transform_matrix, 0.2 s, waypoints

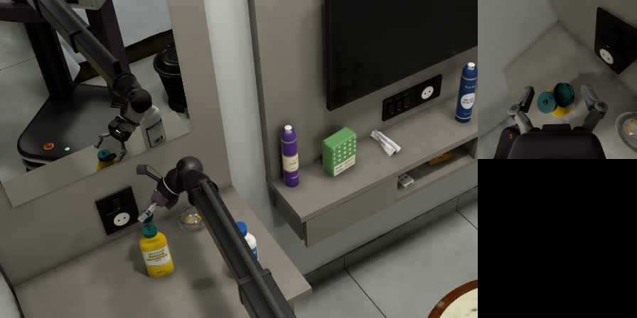R 876 -743 221, 68 42 -61, 25 -91 -34, 70. Camera 106 383 1661, 27 -67 -69, -95 -28 -10
matrix: 0.692 0.255 0.675 0.876 -0.074 -0.905 0.418 -0.743 0.718 -0.339 -0.608 0.221; gripper: 0.070

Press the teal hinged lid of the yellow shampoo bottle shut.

matrix: 0.738 0.206 0.642 0.878 -0.085 -0.916 0.392 -0.738 0.669 -0.344 -0.659 0.212
